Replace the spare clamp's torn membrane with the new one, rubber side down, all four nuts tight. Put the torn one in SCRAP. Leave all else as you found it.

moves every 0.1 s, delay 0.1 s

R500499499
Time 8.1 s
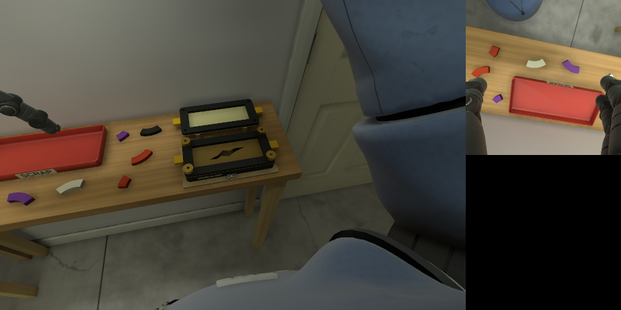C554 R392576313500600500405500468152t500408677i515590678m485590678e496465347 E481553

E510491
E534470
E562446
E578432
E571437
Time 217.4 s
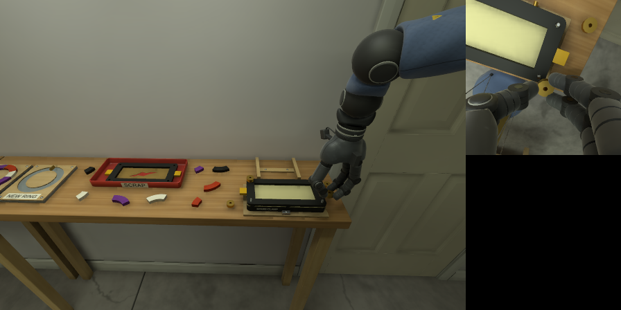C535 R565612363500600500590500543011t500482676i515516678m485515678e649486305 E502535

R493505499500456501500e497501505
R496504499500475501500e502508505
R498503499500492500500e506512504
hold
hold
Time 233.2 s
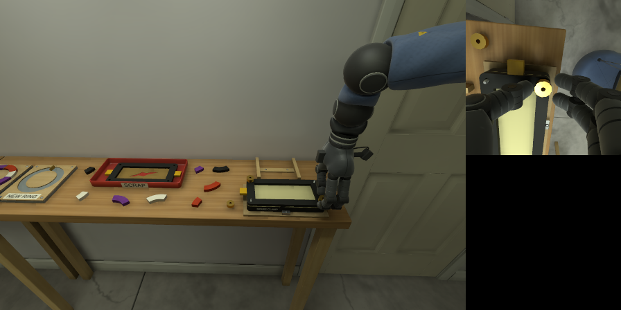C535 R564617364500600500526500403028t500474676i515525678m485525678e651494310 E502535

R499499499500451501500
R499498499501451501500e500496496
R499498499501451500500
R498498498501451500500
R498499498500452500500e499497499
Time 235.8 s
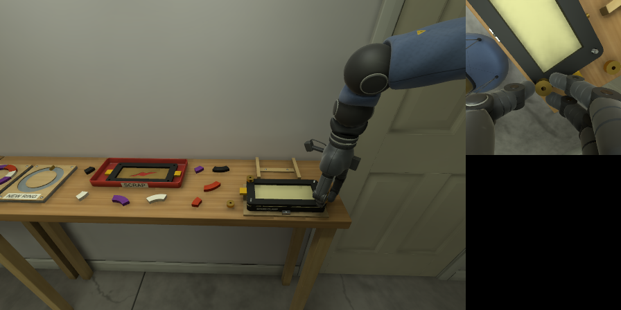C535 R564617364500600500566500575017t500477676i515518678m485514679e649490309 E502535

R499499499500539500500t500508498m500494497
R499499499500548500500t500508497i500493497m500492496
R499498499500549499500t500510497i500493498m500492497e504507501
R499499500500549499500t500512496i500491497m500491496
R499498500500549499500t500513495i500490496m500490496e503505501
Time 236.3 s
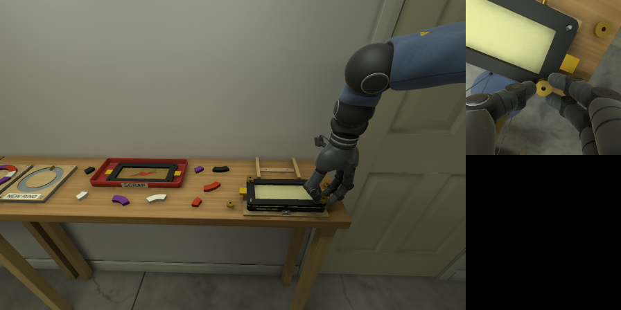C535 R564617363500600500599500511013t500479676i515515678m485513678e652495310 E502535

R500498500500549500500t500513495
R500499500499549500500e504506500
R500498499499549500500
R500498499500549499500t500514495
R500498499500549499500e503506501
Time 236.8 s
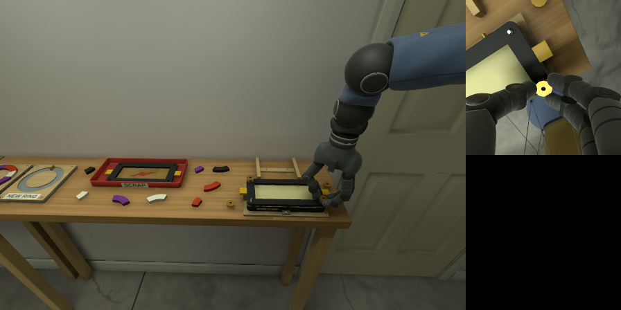C535 R564617364499600500563501422012t500479676i515514677m485513677e654498310 E502535

R500498499499548499500
R500498499499547499500e499497499
R501499499499548499500e499496498
R500498498500548499500
R501498498500548499500e504506500
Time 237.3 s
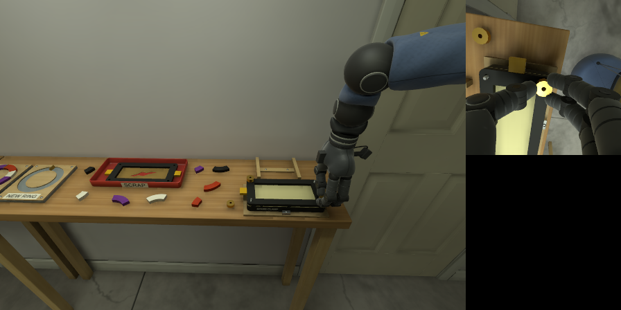C535 R564617364500600500488500401011t500480676i515514677m485513678e653497310 E502535

R501498498499549500500
R500498498499549500500e504506500
R500499498499549499500
R500498498500549499500e502505501
R500498498500549499500
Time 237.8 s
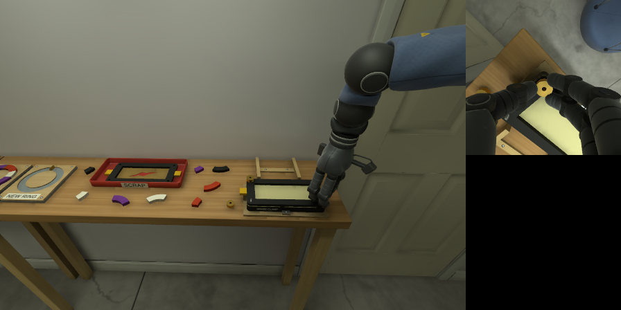C535 R564618364500600500414500448011t500480676i515514677m485514678e654500311 E502535

R500498497499549500500e504507500
R499498498499549500500
R499498498500549500500e504506499
R499498498500549500500
R499498498499549500500e503506500
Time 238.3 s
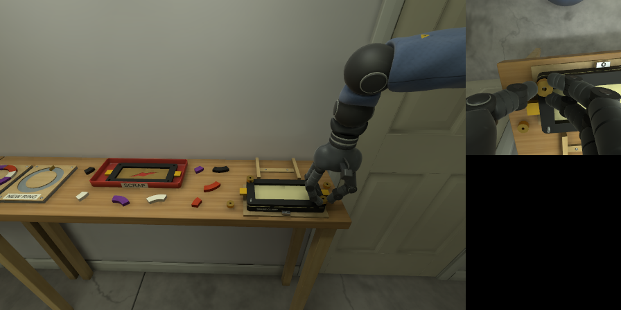C535 R564617364500600500407500536011t500481676i515515677m485514678e655502311 E502535

R499498498499549499500
R499498498500549499500
R499498499500548500500e503506499
R499498499500545500500
R499498499500529500500
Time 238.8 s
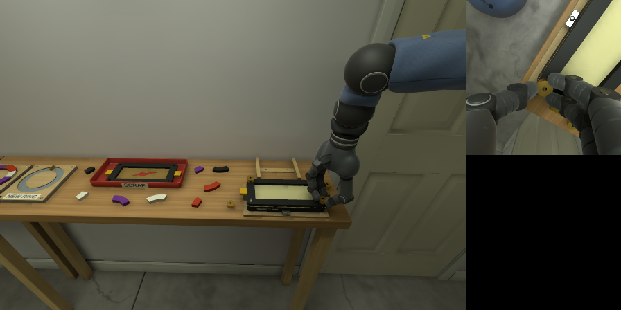C535 R564617363500600500470500595011t500481676i515515677m485514678e656504312 E502535

R499498499500511500500
Rt500510496i500493498m500490497
Rt500512495i500492497m500489496
Rt500508496i500494498m500492497
hold
Rt500504498i500497499m500496498
Rt500501500i500499500m500500501
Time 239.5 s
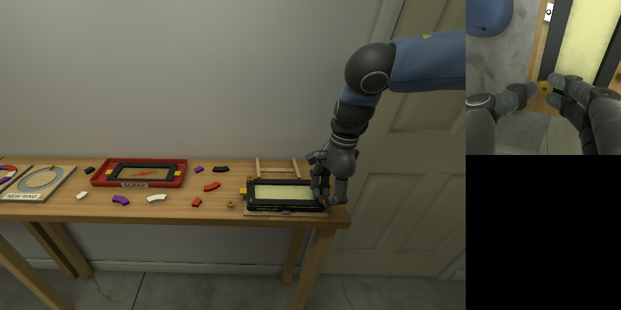C535 R564617363500600500487500599012t500480676i515515677m485514678e656505312 E502535

R499497499t500499500i500502500m500502500e500497498
Rt500498500i500503500m500503500e498493497
R499498499500490500500t500497500i500504500m500504500e495486496
R499498499500472500500t500494500i500507500m500509499e496487496
R499498499500459500500t500495500i500507500
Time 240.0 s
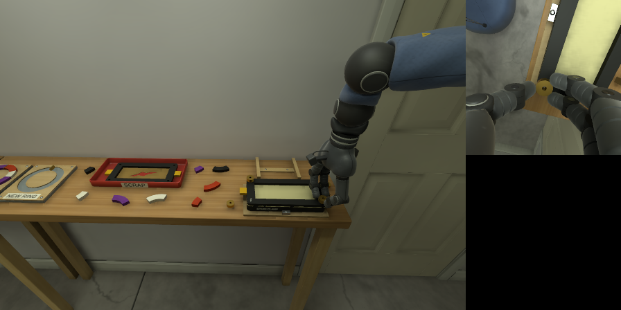C535 R564617363500600500469500595021t500476676i515520678m485519678e654499311 E502535

R499499499500454500500t500498500i500505500e500497498
R499499500501452500500m500502500
R499498499501452500500e500497498
R499498499500452500500
R499498499500452500500
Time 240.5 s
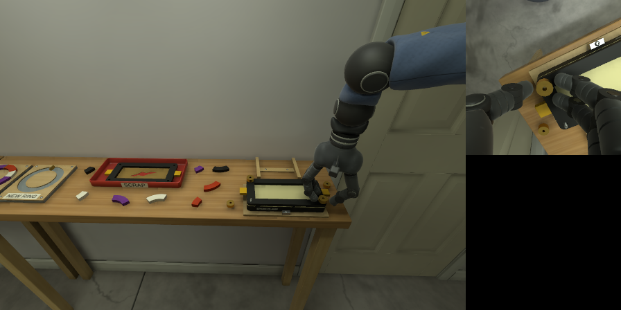C535 R564617364500600500407500537028t500474676i515524678m485525678e653497310 E502535

R499499500500452501500
R499499500500453501500
R499499499501452500500
R498499499501451500500e499497499
R498498499500451500500
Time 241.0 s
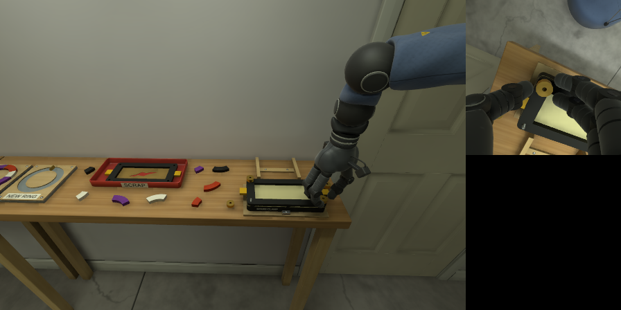C535 R564617364500600500413500450028t500474676i515524678m485524678e653497310 E502535

R498498499500451500500e499496499
R499499499501451500500
R499499499501451500500e501496497
R499498499500452501500
R499498499500452500500e499496498
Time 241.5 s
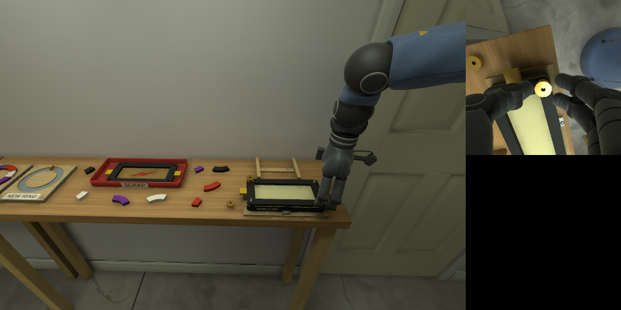C535 R564617364500600500486500401028t500474676i515524678m485524678e652494310 E502535

R499499499501451500500
R498499499501451500500e499495498
R499498499500451501500
R499498499500451500500e499496499
R499499499501451500500
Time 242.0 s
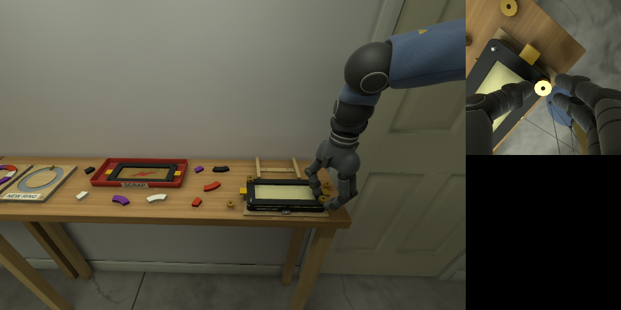C535 R564617364500600500569500428028t500474676i515524678m485524678e650491309 E502535

R498499499501451500500e498495498
R499499498500451501500
R499498498500451500500e499496498
R499498499500452500500
R498498499500451500500e498495499
